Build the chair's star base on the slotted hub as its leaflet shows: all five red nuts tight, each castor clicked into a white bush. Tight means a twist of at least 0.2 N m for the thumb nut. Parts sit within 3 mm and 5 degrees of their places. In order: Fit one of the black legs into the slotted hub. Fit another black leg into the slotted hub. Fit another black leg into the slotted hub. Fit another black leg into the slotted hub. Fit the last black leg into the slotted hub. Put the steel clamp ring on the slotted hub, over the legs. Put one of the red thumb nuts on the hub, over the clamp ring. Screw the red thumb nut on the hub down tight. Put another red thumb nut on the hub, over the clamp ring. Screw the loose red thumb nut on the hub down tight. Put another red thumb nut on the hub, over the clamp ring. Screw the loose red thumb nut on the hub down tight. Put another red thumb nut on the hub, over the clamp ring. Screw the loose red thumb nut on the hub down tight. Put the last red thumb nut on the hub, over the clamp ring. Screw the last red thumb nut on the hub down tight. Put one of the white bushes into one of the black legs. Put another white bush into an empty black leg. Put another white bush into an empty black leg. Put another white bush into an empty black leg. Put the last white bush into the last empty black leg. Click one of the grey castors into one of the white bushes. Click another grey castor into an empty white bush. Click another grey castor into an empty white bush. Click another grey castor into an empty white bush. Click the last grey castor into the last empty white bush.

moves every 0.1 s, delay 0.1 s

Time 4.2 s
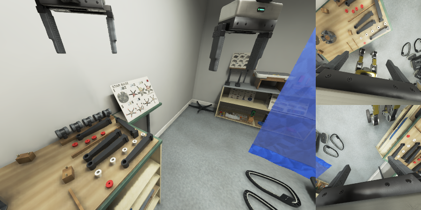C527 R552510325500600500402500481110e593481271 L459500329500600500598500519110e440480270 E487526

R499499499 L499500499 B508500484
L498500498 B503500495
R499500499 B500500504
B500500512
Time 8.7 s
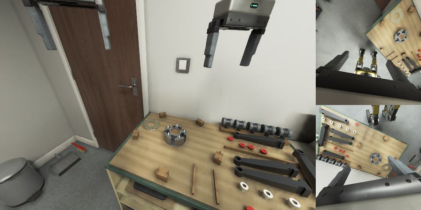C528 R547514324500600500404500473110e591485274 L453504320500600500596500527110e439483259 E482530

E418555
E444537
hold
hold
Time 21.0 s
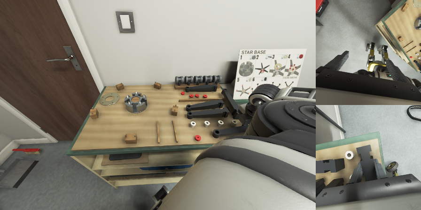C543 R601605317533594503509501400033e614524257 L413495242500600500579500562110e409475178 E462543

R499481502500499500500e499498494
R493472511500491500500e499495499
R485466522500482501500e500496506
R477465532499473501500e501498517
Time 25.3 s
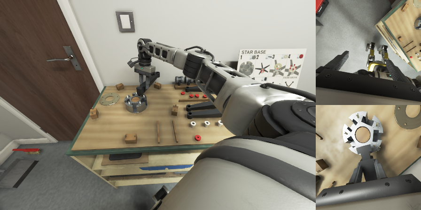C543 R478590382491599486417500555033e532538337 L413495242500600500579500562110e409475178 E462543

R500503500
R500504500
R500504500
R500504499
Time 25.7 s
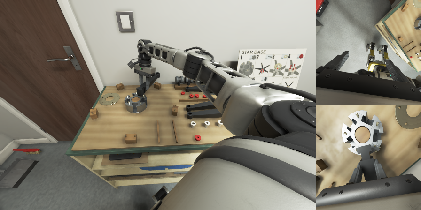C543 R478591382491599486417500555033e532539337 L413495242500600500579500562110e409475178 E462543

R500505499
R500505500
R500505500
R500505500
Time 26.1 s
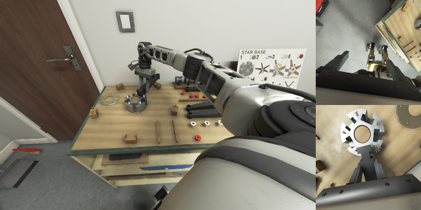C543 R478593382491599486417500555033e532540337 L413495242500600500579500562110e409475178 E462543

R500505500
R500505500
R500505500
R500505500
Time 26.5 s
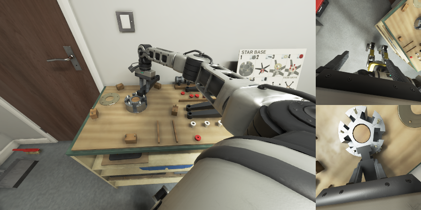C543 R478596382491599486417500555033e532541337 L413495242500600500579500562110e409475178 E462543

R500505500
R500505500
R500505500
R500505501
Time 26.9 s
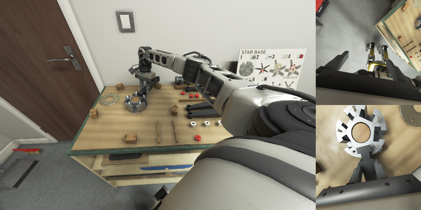C543 R478598382491599485417500555033e532542337 L413495242500600500579500562110e409475178 E462543

R500505501
R500505500
R500505500
R500505500
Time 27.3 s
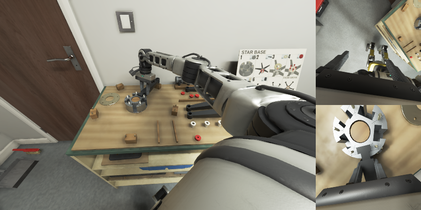C543 R478601382491599485417500555033e531543337 L413495242500600500579500562110e409475178 E462543

R500505500
R500503500
R500501500
hold
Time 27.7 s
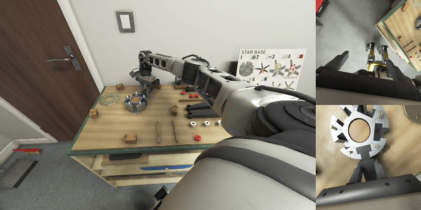C543 R478603382491598485417500555033e531544337 L413495241500600500579500562110e409475178 E462543

hold
R500502500500500500513
hold
hold
hold
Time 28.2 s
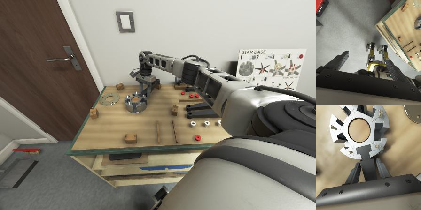C543 R478603382491598485417500555046e531544337 L413495242500600500579500562110e409475178 E462543

R500494500
R500486500
R504478499500503500500
R511471497500510498500
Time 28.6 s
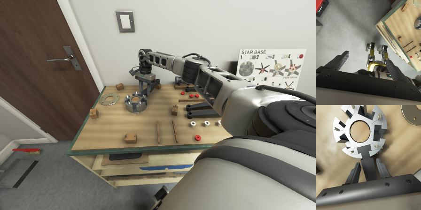C543 R478599382490598485417500556046e531543337 L413495242500600500579500562110e409475178 E462543

R524473496499522495500 L500500500
R540483492498536493500
R549491490498546492500
R549495489499549491500
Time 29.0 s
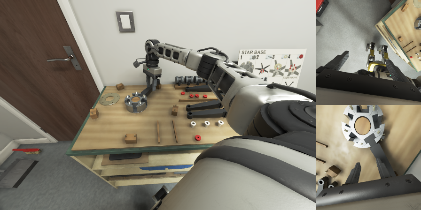C543 R494589379493599488455507589046e551539337 L413495242500600500579500562110e409475178 E462543

R546496489499549491500
R543497490499549492500
R541498491500549492500
R539498492501550492500
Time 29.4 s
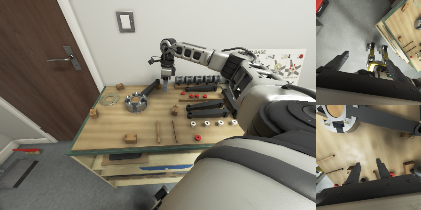C543 R513588374498600491528509596046e569537332 L413495242500600500579500562110e409475178 E462543

R538498492501550493500
R537499492502549493500
R536500493503549493500
R536501493504549494500
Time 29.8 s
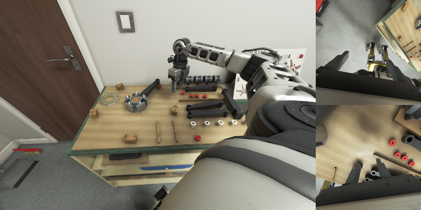C543 R529587371503600495586500550046e581536326 L412495242500600500579500562110e409475178 E462543

R537502492504550495500
R538504491504550495500
R540505491505549495500
R542506491506549495500
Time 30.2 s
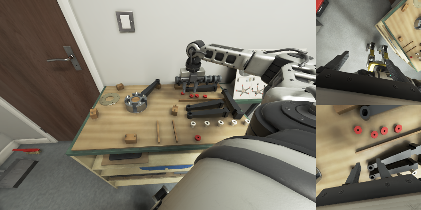C543 R544589368507600497599492487046e590535320 L412495242500600500579500562110e409475178 E462543

R543507491507549496500
R545509490507549497500
R545510490507547497500e520493474
R544511491507545497500e518494474
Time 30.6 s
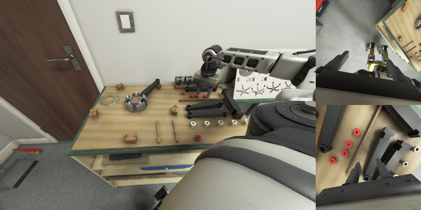C543 R566593363513599501556493417046e602530305 L412495241500600500579500562110e409475178 E462543

R537510492507537498500e513496479
R527507494505526499500
R516504497503515499500
R507502499501507499500
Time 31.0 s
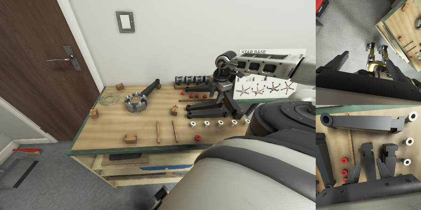C543 R578596360515599502517500401046e606529298 L412495242500600500579500562110e409475178 E462543

hold
hold
hold
hold
R499508499500499500500
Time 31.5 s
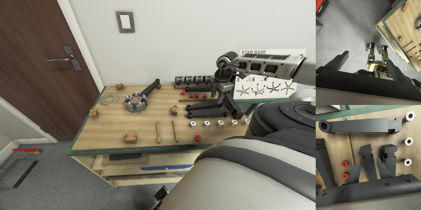C543 R578596360516599502515500401046e606528298 L412495242500600500579500562110e409475178 E462543

R498515499
R499518499
R500516499
R500512500
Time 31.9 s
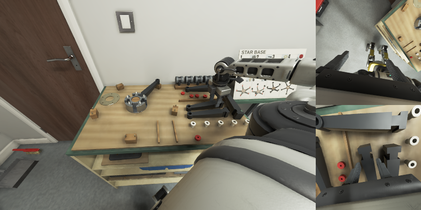C543 R578603360516599502516500401046e605529299 L412495242500600500579500562110e409475178 E462543

R500508500
hold
hold
R500500500501500500460
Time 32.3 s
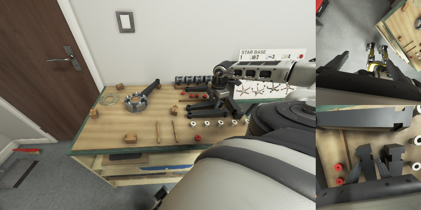C543 R578605360516599502516500401046e605529300 L412495242500600500579500562110e409475178 E462543

R500500500501500500460
R500500500500500500466
hold
hold
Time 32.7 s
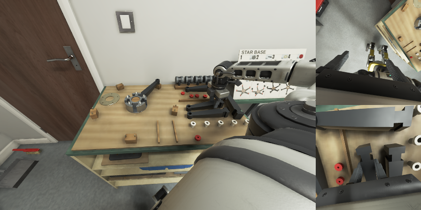C543 R578605360516599503516500401033e605529300 L412495242500600500579500562110e409475178 E462543

hold
R500490500
R497480501
R482473505500499501500
R465470509
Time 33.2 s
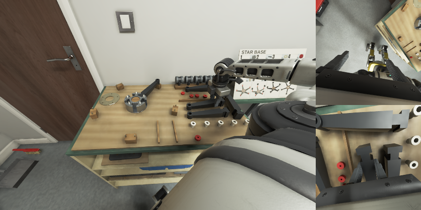C543 R577600360516599503516500401033e605529300 L413495241500600500579500562110e409475178 E462543

R452471513499499501500
R446475515499498501500
R443478514499498502500
R442479512500498502500
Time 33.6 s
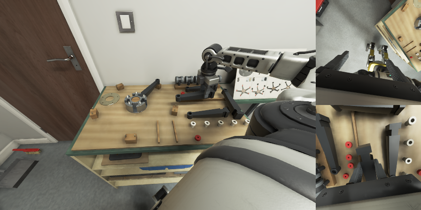C543 R555588366514599502519500402033e595533314 L412495242500600500579500562110e409475178 E462543

R441483510500497502500
R439487508499497503500e462503531
R438491505499497503500e458500529
R438493502500497503500
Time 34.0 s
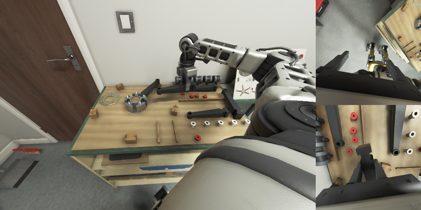C543 R529581370511599502522499403033e578535328 L413495242500600500579500562110e409475178 E462543

R438496500500497503500
R437498499499497503500
R437501497499496503500
R438503494500496503500
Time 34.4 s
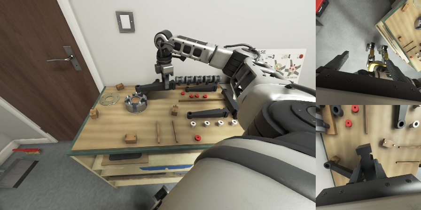C543 R501580370507600501527499404033e557536336 L412495242500600500579500562110e409475178 E462543

R439505491500497503500
R439507489500497503500
R440509486500497503500
R441511484500497503500
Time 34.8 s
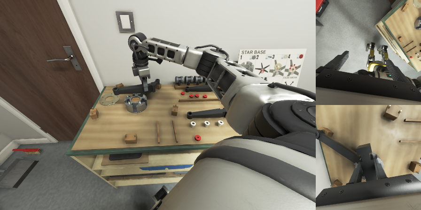C543 R474583366504600501532499405033e536538338 L412495242500600500579500562110e409475178 E462543

R444512483500498503500
R449511483499498502500
R462509486500498502500
R475506491
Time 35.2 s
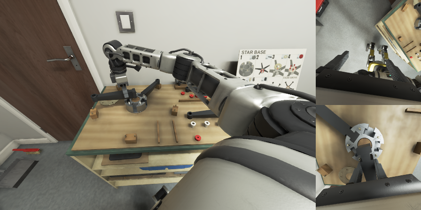C543 R453587359501600500535499406033e520539335 L412495242500600500579500562110e409475178 E462543

R488503496
hold
hold
hold
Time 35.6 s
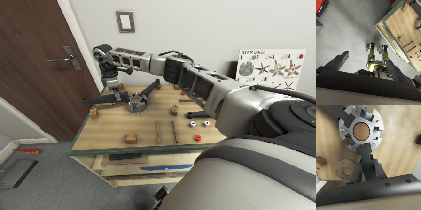C543 R446589357500600500536500407033e514540333 L412495242500600500579500562110e409475178 E462543

hold
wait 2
R500501500
R500503500
R500504500500500501500
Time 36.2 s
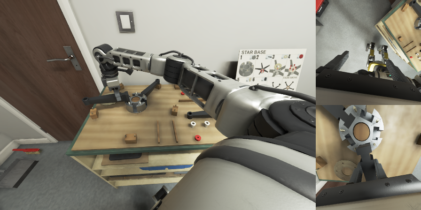C543 R446590357500600500536500407033e514540333 L412495242500600500579500562110e409475178 E462543

R499504500
R500504500
R500505500
R500505500
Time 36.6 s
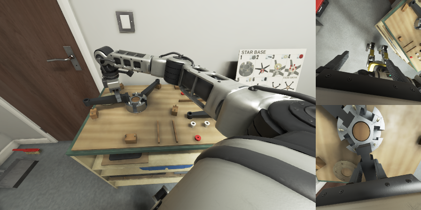C543 R446592357499600500536501407033e515541333 L412495242500600500579500562110e409475178 E462543

R500505500
R500505500
R500505500
R500505500
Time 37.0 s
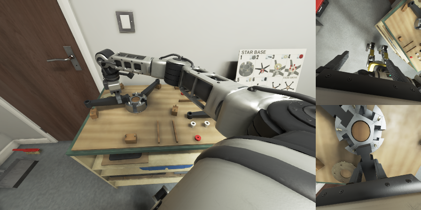C543 R446594357499600500536501407033e515542333 L412495242500600500579500562110e409475178 E462543

R500505500
R500505500
R500505500
R500505500
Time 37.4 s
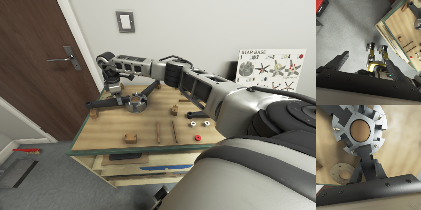C543 R446597357499600500536501407033e515544333 L412495242500600500579500562110e409475178 E462543

R500504500
R500504500
R500505500
R500506500
